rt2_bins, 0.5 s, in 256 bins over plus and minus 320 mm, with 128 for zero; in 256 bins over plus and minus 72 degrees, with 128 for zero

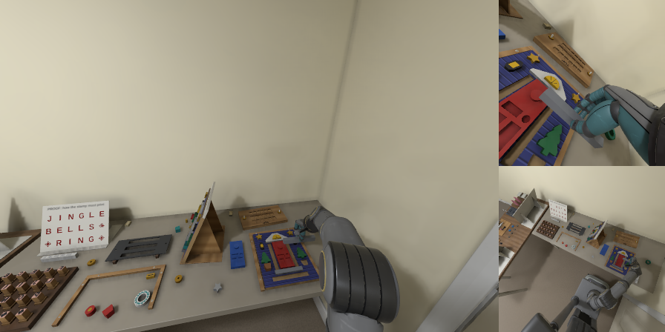R 526 -160 80, -2 1 -100, 100 -6 -2, 10, tips 13 28 104, 20 50 105, 6 51 105. Base. Camera 31 143 643, 91 -15 -39, -17 -99 0

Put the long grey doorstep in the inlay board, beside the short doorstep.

0 94 152 128 131 133 132 255 129 128 128 128 128 128 128 128 128 128 128 128
